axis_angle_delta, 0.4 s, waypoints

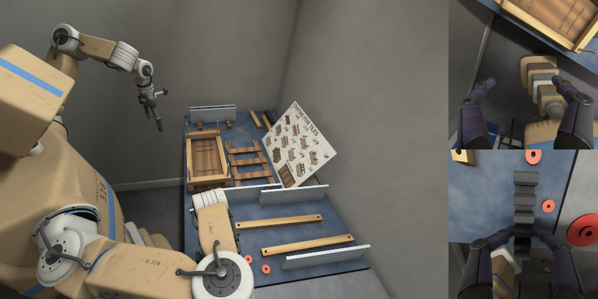R 301 -340 84, 1 0 -100, -47 -88 -1, 23, tips 0 -21 145, 0 19 146. L 384 203 292, 0 0 -100, 0 -100 0, 100, tips 0 59 146, 0 -58 147. Base. Camera 148 -570 821, 47 57 -68, 78 -63 2

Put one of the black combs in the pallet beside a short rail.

right position: 0.0 0.1 13.0; rotation: -0.38 0.92 -0.05 0.4; gripper: 0.8; thumb: 0.0 2.6 -1.2; index: 0.0 -3.7 -2.0
left position: 0.0 0.0 0.0; rotation: -0.80 -0.60 -0.01 0.1; gripper: 10.0; thumb: 0.0 0.0 0.0; index: 0.0 0.0 0.0
base: 0.0 0.0 0.0
